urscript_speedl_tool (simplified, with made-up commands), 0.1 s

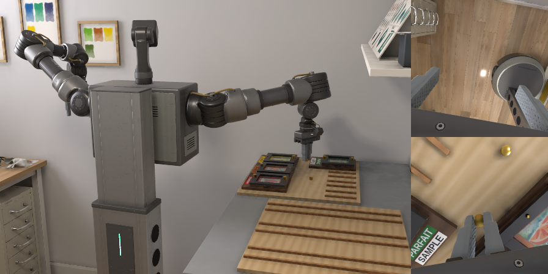R 421 573 1975, 1 100 0, -81 1 -59, 13. L -593 419 2223, 0 100 0, 94 0 -35, 110. Base. Camera 650, 0 23 97, 100 1 0

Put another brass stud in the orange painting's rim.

right: speedl(in_tool([-0.069, 0.172, -0.005, 0.00, 0.00, 0.00]), a=5)
right: rq_move(255)
left: speedl(in_tool([0.000, 0.000, 0.000, 0.00, 0.00, 0.00]), a=5)
left: rq_move(0)
set_base([0.000, 0.000, 0.00])
